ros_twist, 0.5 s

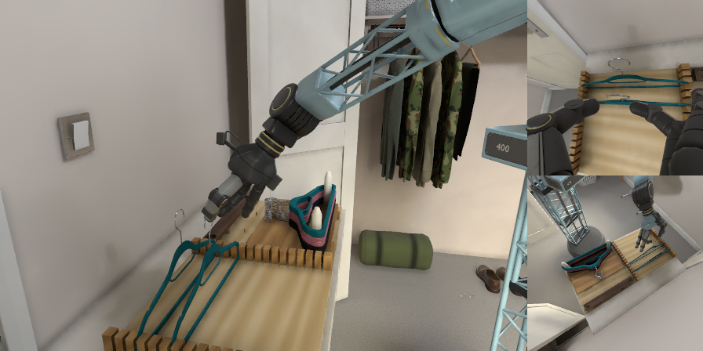R 866 -92 224, 61 -9 -78, -47 -84 -27, 48, tips 0 -37 161, 30 122 159, 0 34 163, -30 123 158. Base. Camera 948 653 541, -23 -93 -30, -97 25 -1

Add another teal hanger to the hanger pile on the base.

twist: {linear: {x: 0.019, y: -0.010, z: -0.028}, angular: {x: 0.00, y: 0.00, z: 0.00}}
gripper: {position: 0.040}
thumb: {thumb_x: 0.000, thumb_y: 0.007, thumb_z: 0.000}
index: {index_x: 0.000, index_y: 0.001, index_z: 0.000}
middle: {middle_x: 0.000, middle_y: -0.011, middle_z: 0.000}
ring: {ring_x: 0.000, ring_y: -0.001, ring_z: 0.002}
cmd_vel: {linear: {x: 0.000, y: 0.000}, angular: {z: 0.000}}
